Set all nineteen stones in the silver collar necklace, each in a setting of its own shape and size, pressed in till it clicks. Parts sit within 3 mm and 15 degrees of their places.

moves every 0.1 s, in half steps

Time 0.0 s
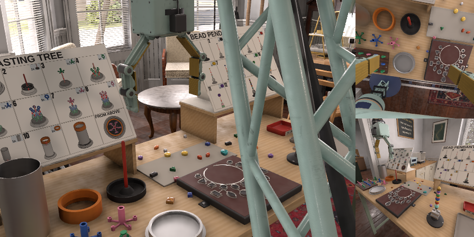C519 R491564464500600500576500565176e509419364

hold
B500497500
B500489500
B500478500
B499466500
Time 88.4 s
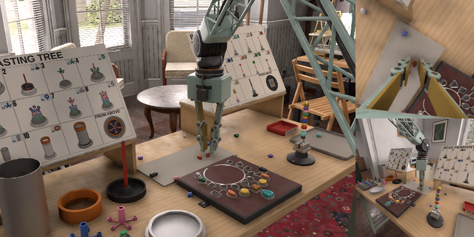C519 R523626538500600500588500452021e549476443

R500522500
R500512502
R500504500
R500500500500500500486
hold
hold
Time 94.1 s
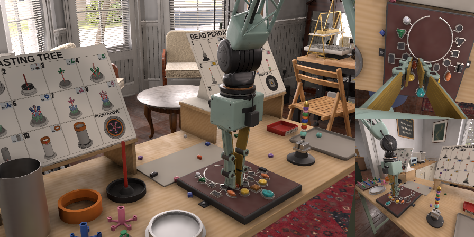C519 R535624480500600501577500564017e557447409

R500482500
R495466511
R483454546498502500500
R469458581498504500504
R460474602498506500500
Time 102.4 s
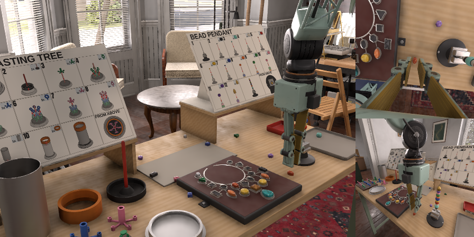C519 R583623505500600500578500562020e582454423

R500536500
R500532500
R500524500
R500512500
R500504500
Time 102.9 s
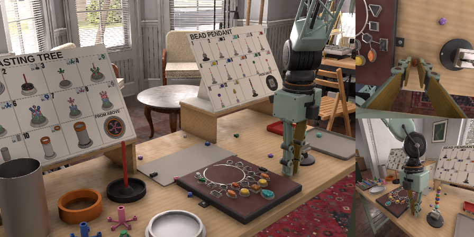C519 R583630505500600500578500562020e582457427

hold
R500500500500500500487
hold
hold
hold
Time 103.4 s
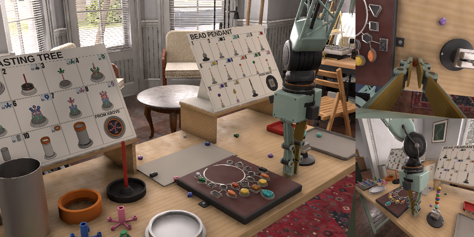C519 R583630505500600500578500562012e582457427

R500498500500500500494
R500490500500500500494
R496474498
R479450490
R456432479
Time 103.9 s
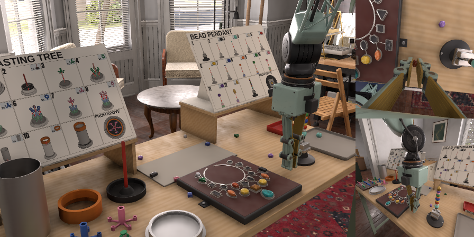C519 R580623504500600501578500562011e581454423

R432438464
R414462458
R405486453498498500500
R405498451
R412512456
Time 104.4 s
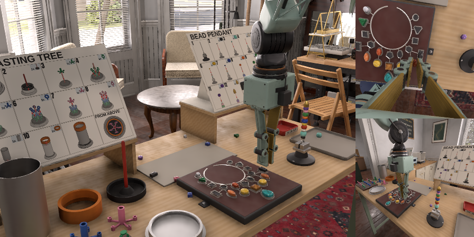C519 R558616493502600501578498563011e570447411

R428522464498498504500
R452526477
R475524487
hold
R498506500
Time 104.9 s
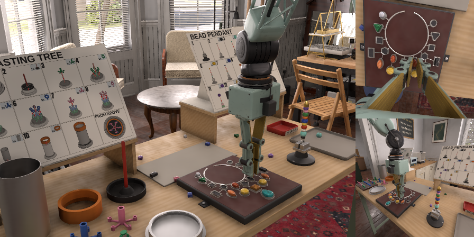C519 R549621489501600500577499564011e564448411

hold
hold
R500506500
R498512500
R498516500
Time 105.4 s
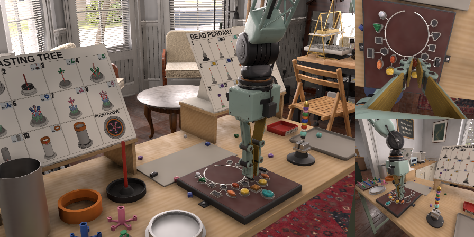C519 R548622489500600500577500564011e564448412

R500512500
R500510500
R500510500
R500512500
R500514500
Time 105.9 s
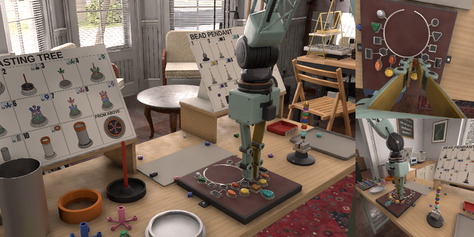C519 R549624489500600500577500564011e564449414

R500518500
R500518500
R500520498500500500500
R500516498
R500508498
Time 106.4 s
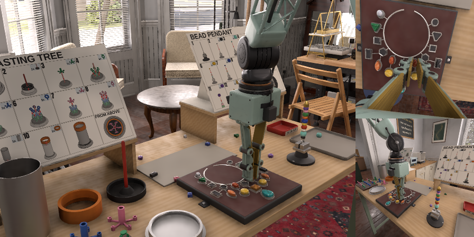C519 R549624489500600501577500564011e564449414

R500500498
R500498498
hold
hold
R500498498498500500510
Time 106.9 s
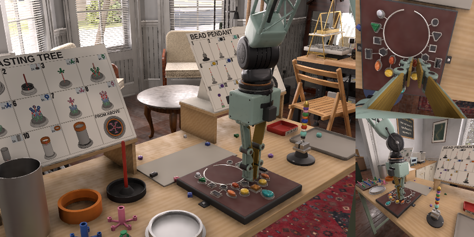C519 R549624489500600501577500564011e564449414

R500498498500500500505
R500498500500500500500
hold
R500492500
R500478498
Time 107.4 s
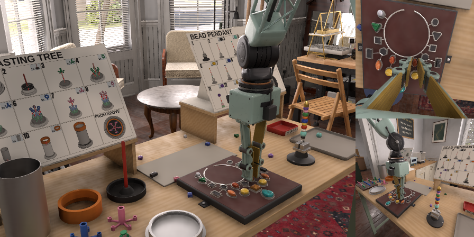C519 R549624489500600500577500564017e564449414

R508466517500502500500
R525460549500508500500
R541462579498514500507
R552474592498520500500
R553490599500522500500
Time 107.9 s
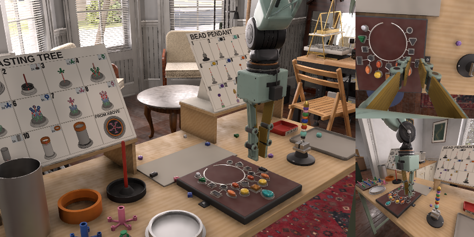C519 R557614505500600499584501555024e569450416

R555498601502524500500
R555504601502524498500
R555514601502524498500
R552522594504524498500
R545530582504524498500
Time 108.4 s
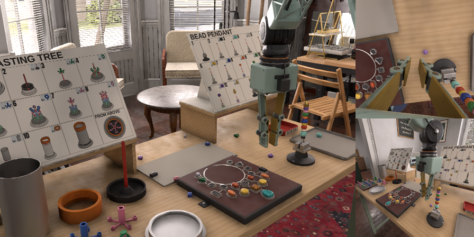C519 R571617529499600498594502535024e576462433

R534532560504520496500
R518530534504514496500
R507520513504508498500
R502510504504504498500
hold
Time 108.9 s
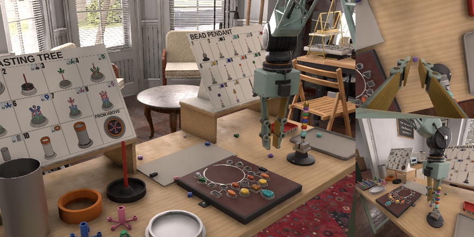C519 R575622536500600499597501526024e578469441

hold
R500514502502498500500
R500528504
R500536504500498500500
R500534502
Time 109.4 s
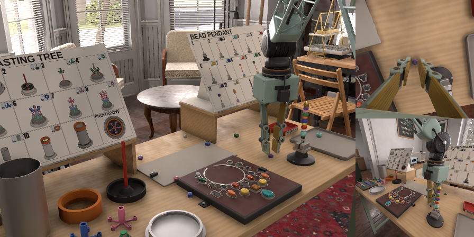C519 R575627537500600500596500527024e578471443

R500524500502498500500
R500514500
hold
hold
R500500500
R500500500500500500485
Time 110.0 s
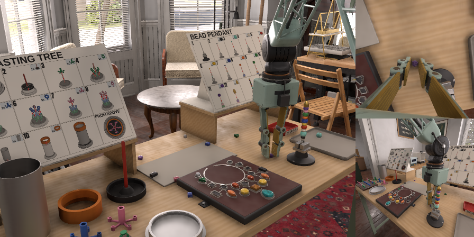C519 R575630536500600501596500528024e578472444

hold
hold
hold
hold
hold
R500494500500500500493
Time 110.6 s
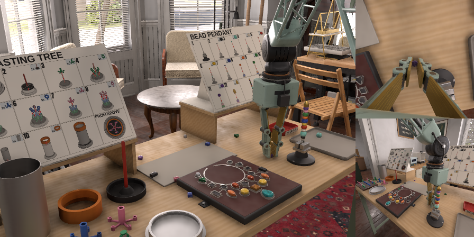C519 R575630536500600500596500528015e578472444

R500482500
R493462489500504500500
R483440472500510500500
R470436448500520498500
R458448429498528498500
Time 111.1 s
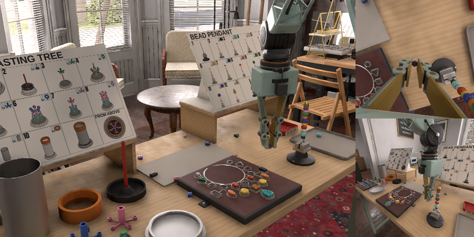C519 R571619531500600502598500521015e576464435

R451470416496534500500
R448484412496536502500
R448494410496536502500
R448504410496536502500
R451512416496536502500
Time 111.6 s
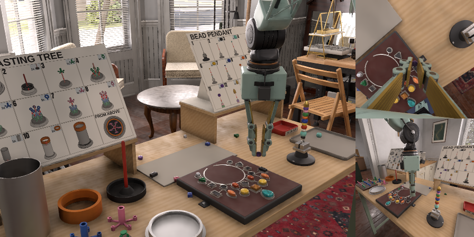C519 R557615506501600502599499486015e569452419

R456520427496536502500
R468526446496530502500
R481526468496522502500
R493518487496514504500
hold
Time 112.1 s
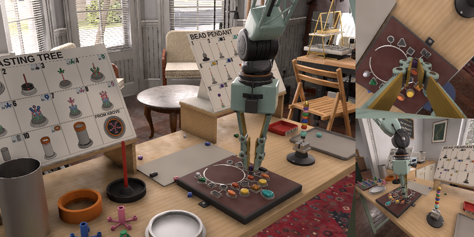C519 R551621496500600500594500465015e565450416

R500502500
R500500500500500500500
hold
R500500500
R500504502
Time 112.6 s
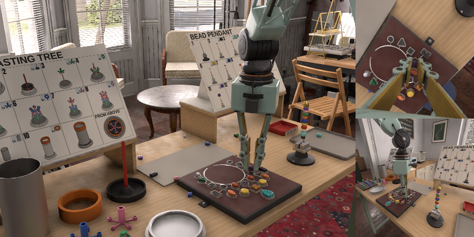C519 R551621497500600500594500465015e565451416

R500510502
R500514502
R500514500
R500512500
R500510500502500500500
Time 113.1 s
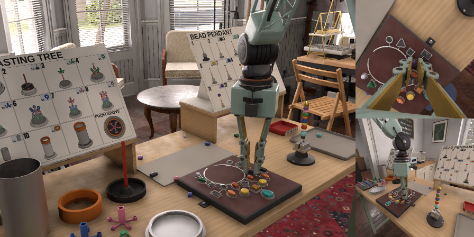C519 R551624497500600500594500465015e565452418

R500510500
R498512500
R500514500
R500518500
R500518500
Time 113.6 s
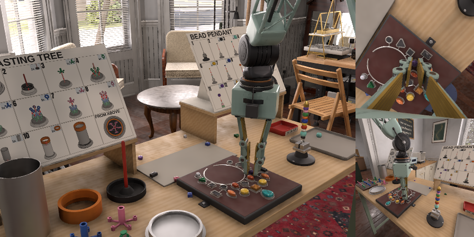C519 R551624497500600500594500465015e565452419

hold
R498512500
R498502500
R498498500
hold
hold
R500500500
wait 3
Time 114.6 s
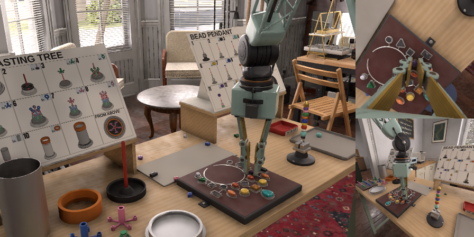C519 R551624497500600501594500465015e565452419

R500500500500500500510
R500500500500500500505
hold
hold
R500496500
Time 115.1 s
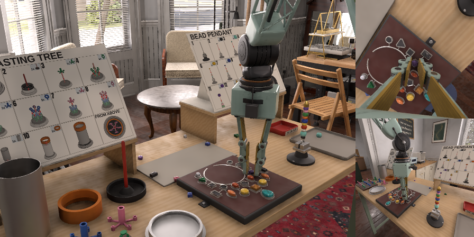C519 R551624497500600501594500465020e565452418

R498482500502500500500
R491466509506500501500
R476454534508502499500
R459456562508504497500
R447466581507506493500
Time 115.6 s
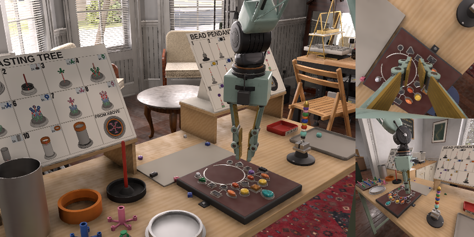C519 R545615505501600506593501463020e563450415

R442480588507508491500
R440490590509510491500
R439494592511510491500
R439496592511512489500
R439500594511512489500
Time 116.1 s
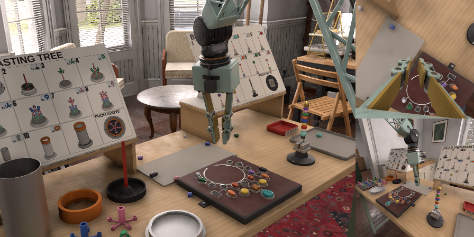C519 R531612526510599510589496455020e551460426

R439502594513514489500
R441504592517514492500
R441508594517516492500
R443510592519516492500
R441514594519516490500
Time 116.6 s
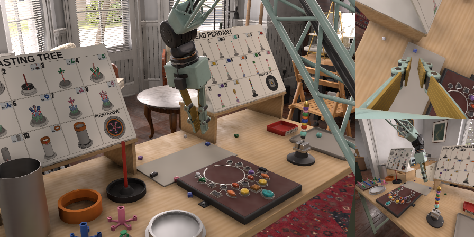C519 R515613552521596518581493441020e538475439

R443516592521516490500
R445520596523518493500
R454524591523520493500
R459530582523520493500
R470534567521518492500
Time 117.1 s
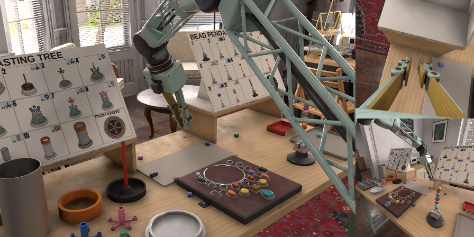C519 R502618575532591526569497427020e524497452

R487530545517512492500
R497522524513508493500
hold
hold
hold
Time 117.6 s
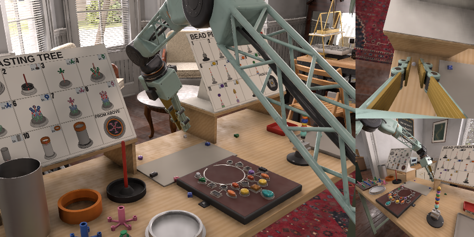C519 R501622579537588530564499424020e519505455

R505512507
R513524511
R516534516
R513530511
R507522507
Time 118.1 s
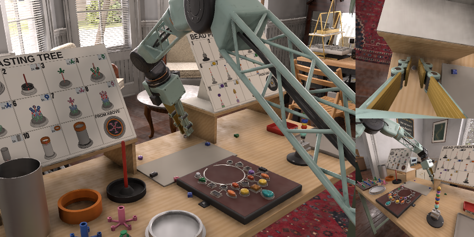C519 R504628582537588530564499424020e520508457

R504512502
hold
hold
hold
R500500500500500502487
hold
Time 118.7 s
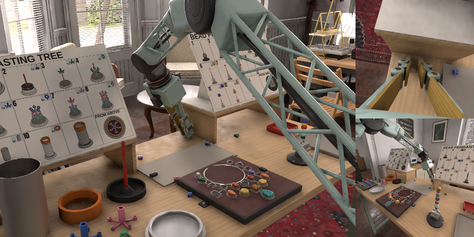C519 R505629582536588530565500424019e520509458

R500500502500500500500
hold
R500500500
hold
hold
hold
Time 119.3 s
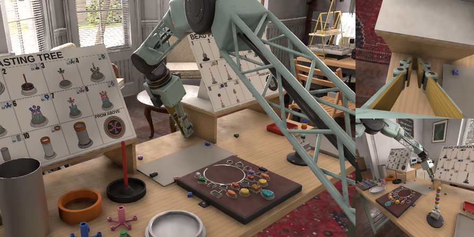C519 R505629582536588531565500424012e521509458

R496490496
R493478487502498500500
R498456464502500500500
R507444436500502500500
R524446414498506500500
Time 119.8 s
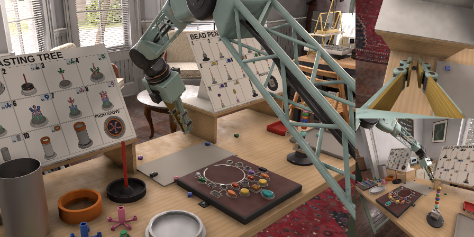C519 R505621575536587533565502424012e521498451

R539460408496510502500
R551478407494514499500
R555482406492514499500
R555490406492514499500
R557492406494516499500
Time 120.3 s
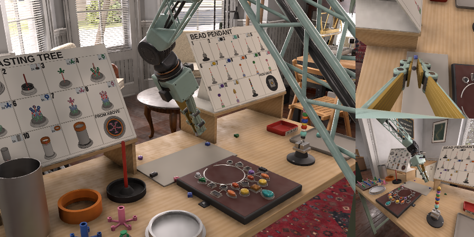C519 R516615551538588530559503419012e528477436

R559496408494516497500
R561500408494516497500
R560506410494516497500
R560510412494516497500
R555514420494514499500
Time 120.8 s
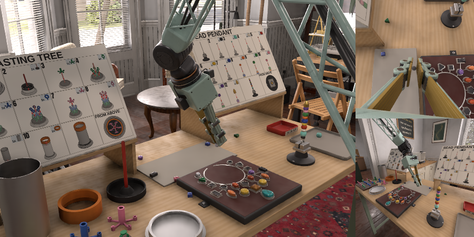C519 R531615527541588525549502413012e535464425

R546518433494514499500
R531522455494512499500
R517520476
R509514493496506498500
hold
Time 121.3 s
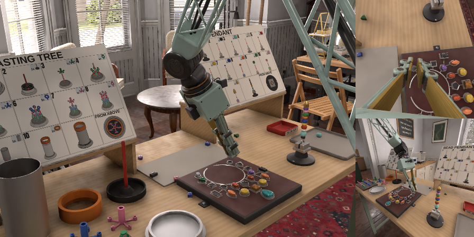C519 R538619516543588520542500409012e537462423

hold
hold
R500506500
R500512500
R500514502
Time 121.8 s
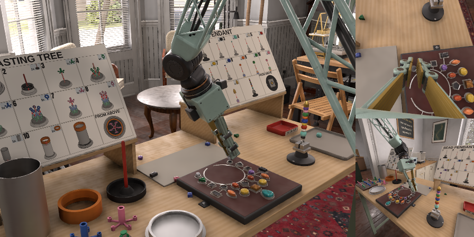C519 R538621516543588519541500409012e537463424

R500512502
R500510500
R500510500
R498512500502498502500
R498512500
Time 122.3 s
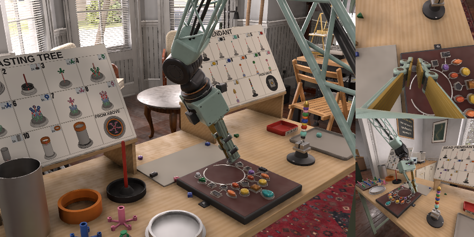C519 R538623516543588520542500409012e536464425

R498516500
R498518502
hold
hold
R500508502
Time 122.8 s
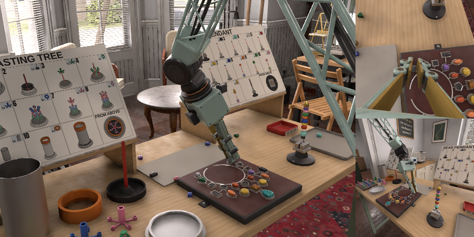C519 R538623516543588520542500409012e536464425

R500500502
R498498502
R498498500
hold
hold
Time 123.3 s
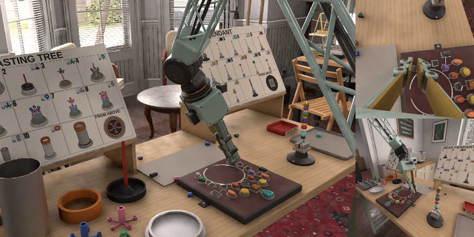C519 R538623516543588520542500409012e536464425

R500500500
R500500500500500500500
hold
hold
R500500500500500500510
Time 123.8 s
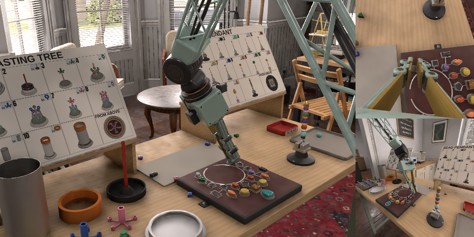C519 R538623516543588520542500409012e536464425

R500500500500500500505
hold
hold
hold
hold
R500496500
